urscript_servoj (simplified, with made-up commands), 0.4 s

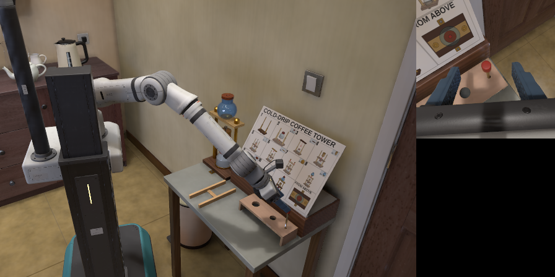R joints 134 67 60 58 26 98, -456 -654 174, -14 -67 -73, -98 18 2, 68. Torso joints 537. Base. Camera -1246 -141 929, 83 -25 -49, -27 -96 3
servoj([2.3376, 1.1661, 1.0546, 1.0205, 0.4492, 1.7054])
rq_move(96)
set_torso([0.537])
set_base([0.000, 0.000, 0.0000])

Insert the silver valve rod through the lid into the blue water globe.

servoj([2.3268, 1.2469, 0.9493, 0.9767, 0.4546, 1.7610])
rq_move(173)
set_base([0.000, 0.000, 0.0001])
